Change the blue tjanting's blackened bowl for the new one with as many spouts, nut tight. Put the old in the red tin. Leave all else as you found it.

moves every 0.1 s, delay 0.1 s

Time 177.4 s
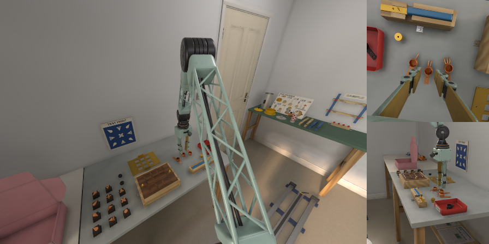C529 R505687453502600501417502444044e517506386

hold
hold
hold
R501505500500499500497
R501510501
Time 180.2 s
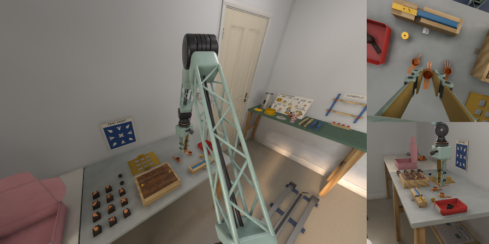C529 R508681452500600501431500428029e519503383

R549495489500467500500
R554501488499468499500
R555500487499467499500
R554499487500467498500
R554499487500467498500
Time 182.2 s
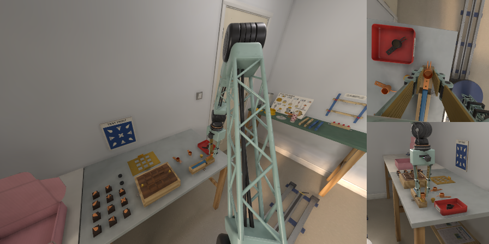C529 R565682439501600500555500416029e557496378

R500506500
R500506500
R500506499
R500505499
R500505500500500501500
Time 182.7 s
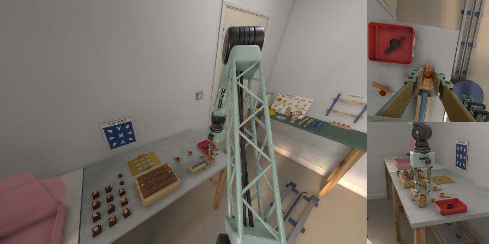C529 R565685438500600500555500416029e557498380

R500505500
R500504500
hold
hold
R500500500500500500514
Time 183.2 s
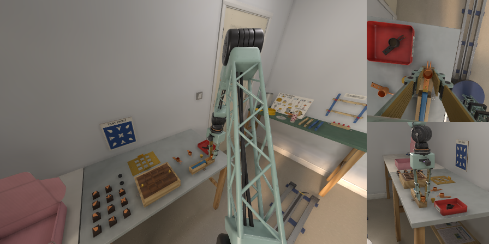C529 R565687438500600500555500416029e558499381

hold
hold
hold
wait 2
R500498500
R500490500
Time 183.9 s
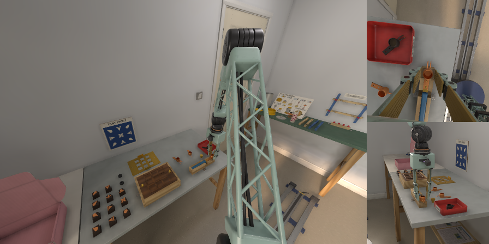C529 R565687438500600500555500416044e558499381

R496483502500498500500
R486481507500493500500
R473485513500489500500
R461491519500486500500
R458501520500485500500
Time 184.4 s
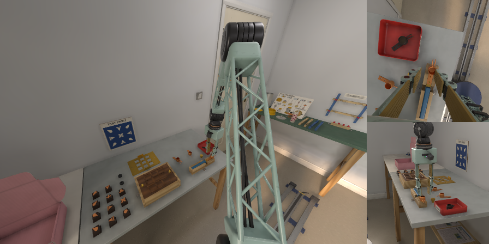C529 R560680441500600500562500421044e553496378

R465515517500485500500
R477524511500487500500
R489525505501490501500
R497520502501494501500
R501510500
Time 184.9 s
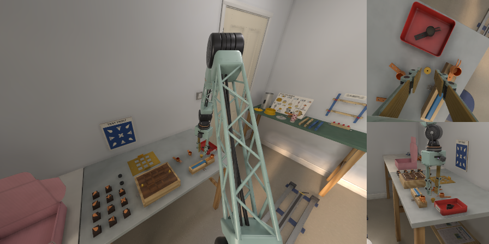C529 R544687448501600499579499439044e543503385

R500503500501499501500
hold
hold
R501506500
R501512500
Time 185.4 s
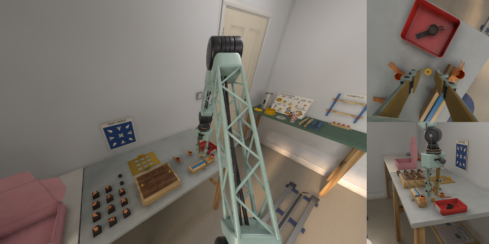C529 R544689448500600500581500441044e543504386

R501515500
R500513500
R500508500
hold
hold
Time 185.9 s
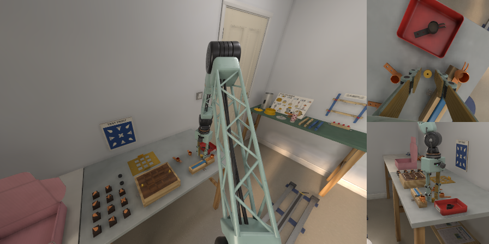C529 R545695448500600500581500441044e544508390

R500499500501500500478
hold
hold
hold
hold
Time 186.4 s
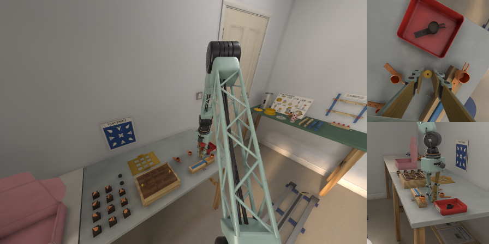C529 R545695448500600501581501441023e544508390

hold
R500493500500498500497
R500483500500496500500
R500470499499493500500
R502463497499490500500
R509466487499487500500
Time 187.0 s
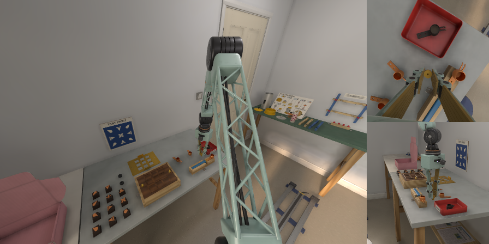C529 R545689448500600501584501445023e544503386

R516476474499487500500
R521490466499487501500
R521497465499489500500
R517505474499491500500
R508509485498494500500
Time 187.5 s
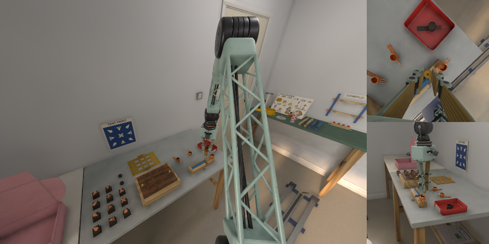C529 R552678436499600501594501466023e549492375

R504508495498497499500
hold
hold
hold
hold
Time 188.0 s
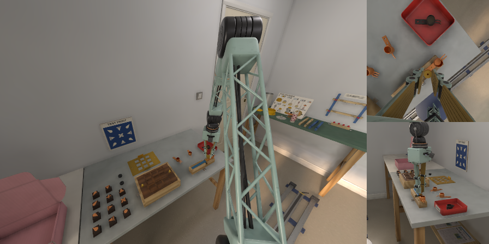C529 R555680432500600500596500471023e551493375

R500502499
R500504500
R500506500
R499506500
R500505500
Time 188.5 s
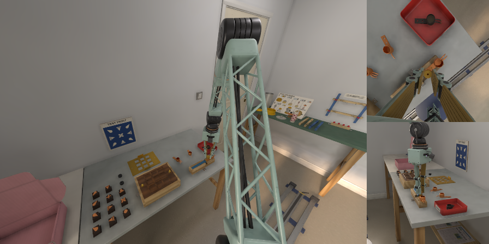C529 R555682432500600500596500471023e551494376

R500505500
hold
hold
hold
R500501500500517500500
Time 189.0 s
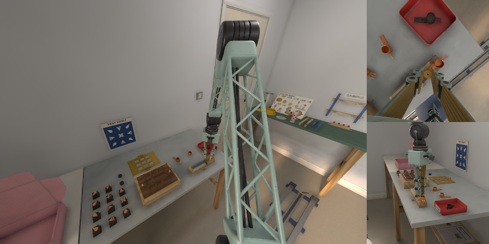C529 R555684432500600500596500471023e551495377

R500501500500534500500
R500501500500542500500
R500501500500543500500
R500501500500543500500
R499501500500543500500
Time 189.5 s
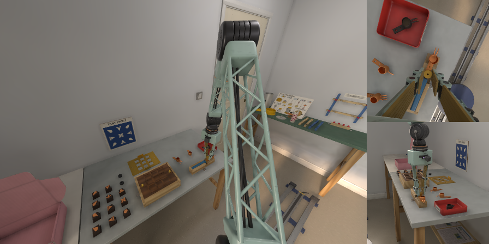C529 R555684432500600500567500426023e551495377

R499501500500543500500
R499501500500542500500
R500501500500542500500
R500501500500543500500
R499501501500543500500
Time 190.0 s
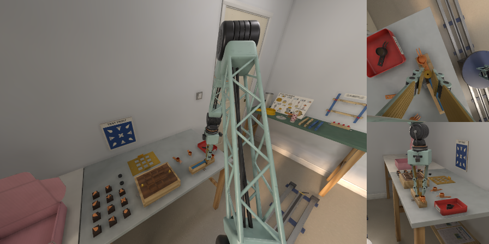C529 R555684432500600500496500400023e551495377

R499501501500543500500
R499501501500542500500
R500501501501542501500
R500501501501543501500
R500501501500543500500
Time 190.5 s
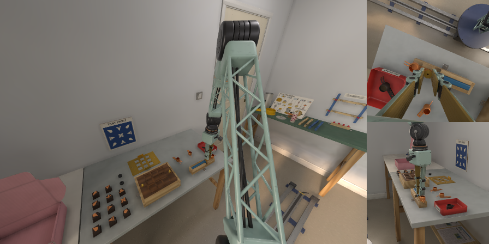C529 R555684432500600500427500431023e551495377

R500501501500542500500
R500501501500542500500
R500501501500543501500
R500501501500543500500
R500501501500543500500
